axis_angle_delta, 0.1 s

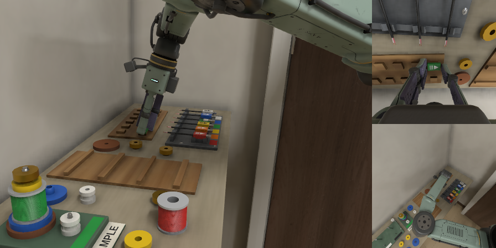R 727 -66 32, 25 9 -96, -19 98 4, 35. Base. Camera 420 617 276, 27 -91 -30, -96 -29 4

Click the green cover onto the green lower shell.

position: -0.1 -0.1 0.4; gripper: 4.4
base: 0.0 0.0 0.0
